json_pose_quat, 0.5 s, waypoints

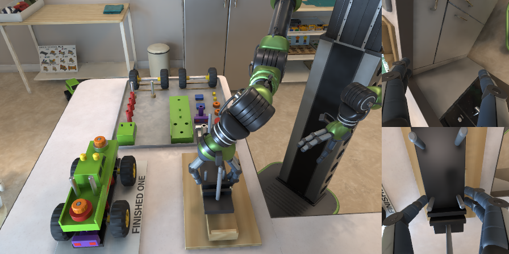R 709 74 1007, -1 0 -100, -81 59 1, 65, tips 0 -41 145, 12 41 147, -12 41 147. L 299 142 900, 65 -24 -72, -68 25 -69, 126, tips 0 75 145, 12 -74 147, -12 -74 147. Base. Camera 1054 405 1567, -49 -61 -63, -78 63 0
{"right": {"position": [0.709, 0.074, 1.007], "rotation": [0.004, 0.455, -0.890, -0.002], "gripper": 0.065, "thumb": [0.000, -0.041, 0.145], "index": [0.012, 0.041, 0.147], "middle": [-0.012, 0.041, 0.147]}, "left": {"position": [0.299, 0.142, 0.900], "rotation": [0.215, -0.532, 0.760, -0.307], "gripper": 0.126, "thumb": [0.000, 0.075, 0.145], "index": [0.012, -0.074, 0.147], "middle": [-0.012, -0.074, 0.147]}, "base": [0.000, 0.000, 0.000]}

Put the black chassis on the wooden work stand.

{"right": {"position": [0.711, 0.099, 0.995], "rotation": [0.002, 0.455, -0.890, -0.003], "gripper": 0.051, "thumb": [0.000, -0.010, 0.137], "index": [0.012, 0.014, 0.141], "middle": [-0.012, 0.014, 0.142]}, "left": {"position": [0.298, 0.142, 0.900]}}
